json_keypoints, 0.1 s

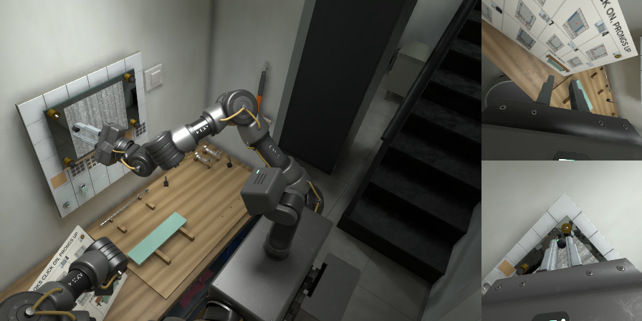R 665 67 629, 97 22 10, 2 -51 86, 17. L 466 239 267, 41 -11 -91, 61 -70 36, 30. Base. Camera -57 506 1315, 31 -64 -70, -84 -54 12
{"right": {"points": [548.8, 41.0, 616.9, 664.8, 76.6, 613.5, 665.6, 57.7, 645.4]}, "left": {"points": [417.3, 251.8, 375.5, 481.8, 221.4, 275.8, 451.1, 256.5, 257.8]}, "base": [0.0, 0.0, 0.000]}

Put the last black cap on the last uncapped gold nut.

{"right": {"points": [554.6, 47.7, 626.0, 670.6, 81.3, 631.1, 670.1, 66.9, 656.3]}, "left": {"points": [417.3, 251.2, 376.0, 481.8, 220.7, 276.3, 451.1, 255.8, 258.3]}}
